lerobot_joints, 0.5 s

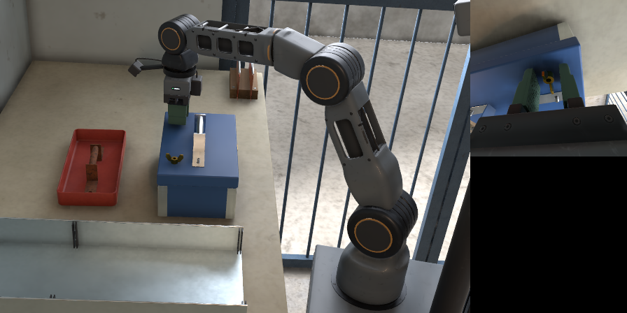R joints 20 22 76 0 83 -26, 519 -165 942, 0 1 -100, 10 -99 -1, 30. Torso joints 296. Base. Camera 212 1094 1648, 12 -84 -53, -98 -18 6
{"j1.pos": 19.9, "j2.pos": 21.9, "j3.pos": 75.5, "j4.pos": 0.5, "j5.pos": 82.8, "j6.pos": -25.9, "grip.pos": 32, "t1.pos": 296.4, "forward.pos": 0.0, "left.pos": 0.0, "turn_left.pos": 0.0}

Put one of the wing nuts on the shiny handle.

{"j1.pos": 19.9, "j2.pos": 21.9, "j3.pos": 75.7, "j4.pos": 0.5, "j5.pos": 82.6, "j6.pos": -25.9, "grip.pos": 0, "t1.pos": 296.3, "forward.pos": 0.0, "left.pos": 0.0, "turn_left.pos": 0.0}
